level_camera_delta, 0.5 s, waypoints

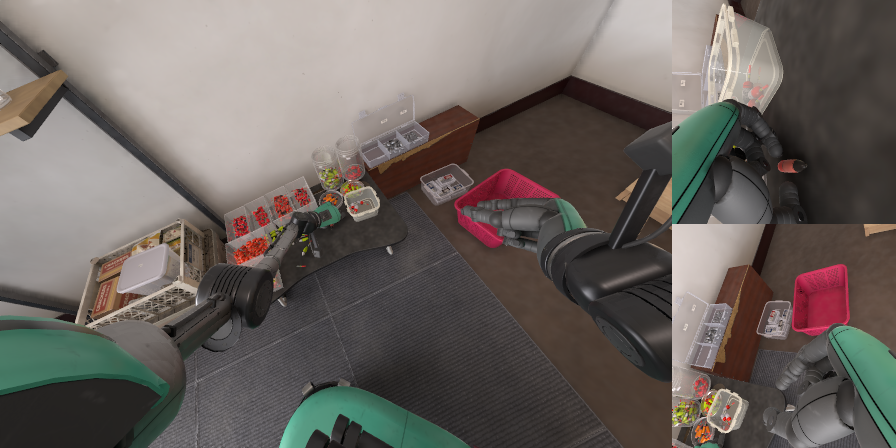R 149 317 209, -57 50 65, 82 38 43, 10, tips 15 29 125, 15 64 125, 6 44 75, -10 40 66, -22 39 60. L -178 713 495, -21 86 47, -92 0 -40, 14, tips 17 -26 106, 18 -67 107, 6 -43 75, -10 -40 66, -21 -39 59. Camera 712, -18 82 55, 98 22 0

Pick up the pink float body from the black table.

R500500500500500500501t500500500i500500500m500500499r500500500l500500500 L500501496500500500494t500495500i500505501m500500500r500500500l500500500
